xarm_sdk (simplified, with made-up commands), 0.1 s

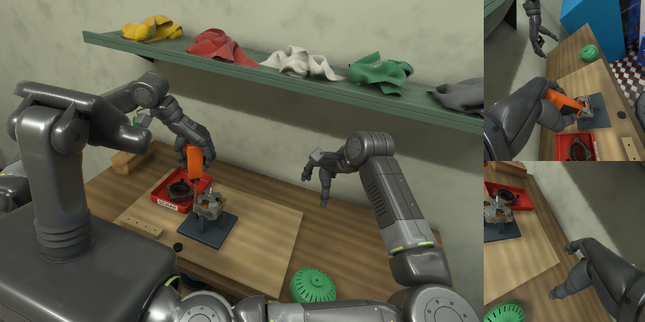R 498 -322 255, 0 0 -100, 82 57 0, 91, tips 15 -6 124, 23 100 126, 6 100 125, -10 41 66, -22 39 60. L 415 0 272, 6 0 -100, -28 96 -2, 36, tips 21 -22 124, 19 -77 125, 3 -70 125, -12 -65 120, -28 -72 109. Base. Camera -127 -300 711, 79 24 -56, 36 -93 11
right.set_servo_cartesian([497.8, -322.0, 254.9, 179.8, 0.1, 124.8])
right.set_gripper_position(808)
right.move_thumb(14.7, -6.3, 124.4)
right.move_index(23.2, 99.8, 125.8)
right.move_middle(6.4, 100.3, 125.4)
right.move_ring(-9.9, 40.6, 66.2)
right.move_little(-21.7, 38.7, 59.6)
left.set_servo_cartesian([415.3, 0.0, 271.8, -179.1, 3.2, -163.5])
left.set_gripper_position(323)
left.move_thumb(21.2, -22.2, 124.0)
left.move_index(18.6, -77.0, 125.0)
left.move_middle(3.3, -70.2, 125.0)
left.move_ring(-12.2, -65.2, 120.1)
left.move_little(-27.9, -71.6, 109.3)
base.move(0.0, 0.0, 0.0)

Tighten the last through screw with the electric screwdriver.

right.set_servo_cartesian([498.1, -322.3, 254.6, 179.9, 0.2, 124.8])
right.set_gripper_position(809)
right.move_thumb(14.6, -6.3, 124.4)
right.move_index(23.0, 99.1, 125.8)
right.move_middle(6.3, 100.5, 125.4)
right.move_ring(-9.9, 40.8, 65.7)
right.move_little(-21.5, 38.7, 59.6)
left.set_servo_cartesian([413.8, -1.7, 263.7, -179.0, 3.0, -164.9])
left.set_gripper_position(194)
left.move_thumb(11.2, -63.2, 107.0)
left.move_index(20.5, -55.4, 120.0)
left.move_middle(4.5, -59.8, 121.3)
left.move_ring(-12.2, -66.6, 121.2)
left.move_little(-27.9, -71.5, 109.3)
base.move(-0.1, -0.1, 0.0)
